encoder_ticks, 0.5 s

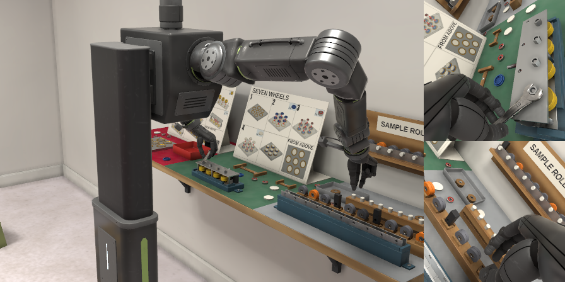R joints -20 102 -21 119 41 -16 49, 401 -379 151, 0 0 -100, 96 29 0, 16, tips 12 25 104, 20 54 105, 5 54 106, -8 33 55, -18 33 50. L joints 32 79 -74 111 69 -19 -16, 388 301 66, 5 4 -100, -67 75 -1, 7, tips 13 -29 104, 19 -49 105, 5 -49 105, -8 -35 48, -17 -32 45. Torso joints 824. Base. Camera -706 -1219 640, 57 78 -27, 81 -59 1
1820,3205,1813,3402,2520,1862,2607,16,12,25,104,20,54,105,5,54,106,-8,33,55,-18,33,50,2407,2942,1211,3313,2838,1829,1862,7,13,-29,104,19,-49,105,5,-49,105,-8,-35,48,-17,-32,45,824,0,0,2048

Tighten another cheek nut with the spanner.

1821,3205,1813,3402,2520,1863,2608,16,12,25,104,20,54,105,5,54,106,-8,33,55,-18,33,50,2460,2876,1225,3228,3196,1682,1343,1,14,-37,102,19,-45,104,5,-46,103,-9,-35,48,-17,-32,46,824,0,0,2048
